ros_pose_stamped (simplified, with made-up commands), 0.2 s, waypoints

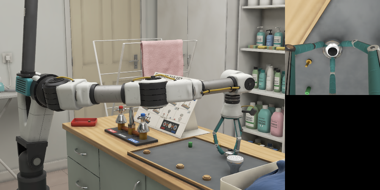R 611 -575 911, 0 0 -100, -99 -13 0, 51, tips 0 -32 199, 28 16 199, -28 16 199. Base. Camera -575 -1607 1430, 58 79 -18, 81 -59 -1
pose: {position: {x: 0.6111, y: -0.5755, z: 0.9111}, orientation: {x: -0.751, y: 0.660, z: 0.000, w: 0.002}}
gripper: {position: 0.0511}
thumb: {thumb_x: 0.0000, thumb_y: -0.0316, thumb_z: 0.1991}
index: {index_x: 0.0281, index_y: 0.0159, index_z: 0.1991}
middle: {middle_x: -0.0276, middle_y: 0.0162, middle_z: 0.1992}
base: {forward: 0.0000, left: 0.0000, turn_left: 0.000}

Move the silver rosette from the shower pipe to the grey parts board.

pose: {position: {x: 0.6109, y: -0.5756, z: 0.9003}, orientation: {x: -0.751, y: 0.660, z: 0.000, w: 0.002}}
gripper: {position: 0.0363}
thumb: {thumb_x: 0.0000, thumb_y: -0.0210, thumb_z: 0.1969}
index: {index_x: 0.0150, index_y: 0.0076, index_z: 0.1956}
middle: {middle_x: -0.0136, middle_y: 0.0072, middle_z: 0.1954}
base: {forward: 0.0001, left: 0.0000, turn_left: 0.000}
